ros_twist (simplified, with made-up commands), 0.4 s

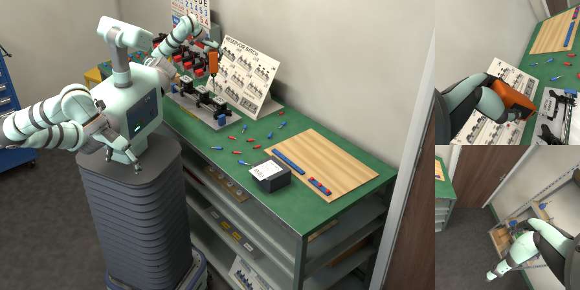R 355 -431 505, 0 0 -100, 100 0 0, 81, tips 13 -10 103, 18 89 104, 3 90 105. L 88 542 301, 0 0 -100, -83 -56 1, 36, tips 13 -14 104, 22 -63 105, 7 -62 106. Base. Camera 1057 -1141 1284, -40 69 -60, 88 47 -4

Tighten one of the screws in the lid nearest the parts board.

right_twist: {linear: {x: -0.001, y: -0.001, z: 0.000}, angular: {x: 0.00, y: 0.00, z: 0.00}}
right_gripper: {position: 0.081}
right_thumb: {thumb_x: 0.000, thumb_y: 0.000, thumb_z: 0.000}
right_index: {index_x: 0.000, index_y: 0.000, index_z: 0.000}
right_middle: {middle_x: 0.000, middle_y: 0.000, middle_z: 0.000}
left_twist: {linear: {x: 0.012, y: -0.007, z: -0.031}, angular: {x: 0.01, y: -0.01, z: -0.07}}
left_gripper: {position: 0.021}
left_thumb: {thumb_x: 0.000, thumb_y: 0.000, thumb_z: 0.000}
left_index: {index_x: 0.000, index_y: 0.000, index_z: 0.000}
left_middle: {middle_x: 0.000, middle_y: 0.000, middle_z: 0.000}
cmd_vel: {linear: {x: 0.000, y: 0.000}, angular: {z: 0.000}}
